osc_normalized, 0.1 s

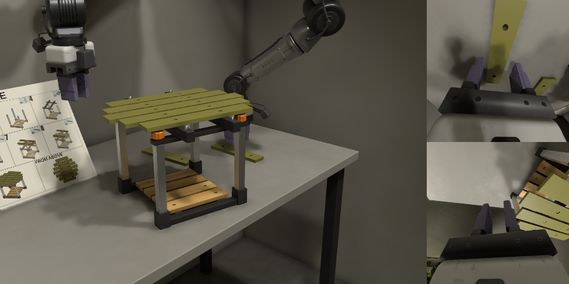R 530 11 1060, 1 0 -100, -95 -30 -1, 24. L -50 -14 795, 0 1 -100, 100 -4 0, 52. Base. Camera 1087 901 1317, -70 -63 -35, -66 75 -1

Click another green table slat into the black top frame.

[0.000, 0.000, 0.000, 0.000, 0.000, 0.000, 0.48, -0.001, -0.008, -0.070, 0.000, 0.000, 0.000, -0.11, 0.000, 0.000, 0.000]
